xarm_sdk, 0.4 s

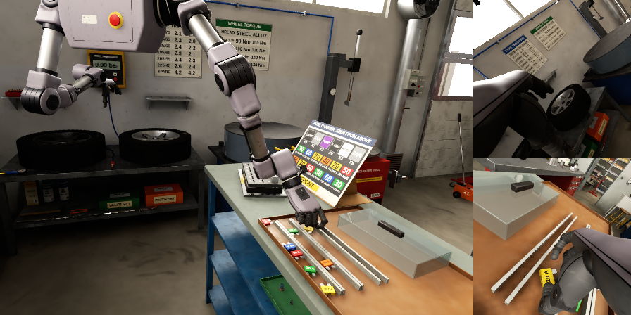R -102 -694 25, 12 -12 -98, -74 -67 -1, 24, tips 16 19 108, 23 74 109, 5 43 74, -11 40 66, -27 38 59. L 408 288 310, 47 8 -88, -88 10 -46, 96, tips 15 12 123, 26 -105 124, 5 -106 125, -16 -106 122, -40 -102 103. Base. Camera -1001 -590 508, 94 15 -29, 18 -98 5
right.set_servo_cartesian([-101.7, -694.3, 24.6, -179.3, -10.0, -48.2])
right.set_gripper_position(216)
right.move_thumb(15.6, 19.1, 108.2)
right.move_index(23.4, 73.9, 109.2)
right.move_middle(5.0, 43.2, 73.7)
right.move_ring(-11.3, 40.3, 65.9)
right.move_little(-27.1, 37.7, 59.2)
left.set_servo_cartesian([407.7, 287.9, 309.7, -152.2, 6.8, -93.0])
left.set_gripper_position(850)
left.move_thumb(15.0, 12.0, 123.1)
left.move_index(25.9, -105.4, 124.4)
left.move_middle(5.0, -106.2, 125.3)
left.move_ring(-16.1, -106.3, 121.7)
left.move_little(-39.7, -102.0, 103.2)
base.move(0.0, 0.0, 0.0)

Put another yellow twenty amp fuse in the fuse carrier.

right.set_servo_cartesian([-102.1, -694.4, 3.2, -179.4, -10.0, -48.2])
right.set_gripper_position(214)
right.move_thumb(15.6, 18.3, 108.2)
right.move_index(22.9, 73.9, 109.1)
right.move_middle(5.0, 43.2, 73.8)
right.move_ring(-11.3, 40.3, 66.0)
right.move_little(-27.3, 37.7, 59.3)
left.set_servo_cartesian([407.9, 288.0, 309.9, -152.1, 6.8, -93.0])
base.move(-0.1, -0.1, 0.0)
